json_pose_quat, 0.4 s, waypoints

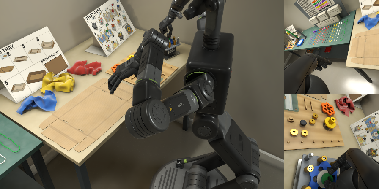R 303 -642 132, -16 -12 -98, 88 43 -19, 6, tips 15 32 124, 15 61 125, 7 45 63, -10 42 56, -22 42 51. L 276 239 387, 0 1 -100, -94 -34 0, 96, tips 15 12 123, 21 -106 124, 4 -106 125, -13 -107 122, -28 -104 102. Base. Camera -34 1056 1069, 23 -74 -64, -96 -27 -3
{"right": {"position": [0.303, -0.642, 0.132], "rotation": [0.034, -0.525, -0.845, 0.093], "gripper": 0.006, "thumb": [0.015, 0.032, 0.124], "index": [0.015, 0.061, 0.125], "middle": [0.007, 0.045, 0.063], "ring": [-0.010, 0.042, 0.056], "little": [-0.022, 0.042, 0.051]}, "left": {"position": [0.276, 0.239, 0.387], "rotation": [0.002, -0.819, 0.574, 0.002], "gripper": 0.096, "thumb": [0.015, 0.012, 0.123], "index": [0.021, -0.106, 0.124], "middle": [0.004, -0.106, 0.125], "ring": [-0.013, -0.107, 0.122], "little": [-0.028, -0.104, 0.102]}, "base": [0.000, 0.000, 0.000]}

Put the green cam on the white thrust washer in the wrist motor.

{"right": {"position": [0.305, -0.640, 0.131], "rotation": [0.035, -0.524, -0.846, 0.093], "gripper": 0.000, "thumb": [0.018, 0.050, 0.118], "index": [0.018, 0.047, 0.121], "ring": [-0.011, 0.043, 0.056]}, "left": {"position": [0.277, 0.239, 0.387]}}
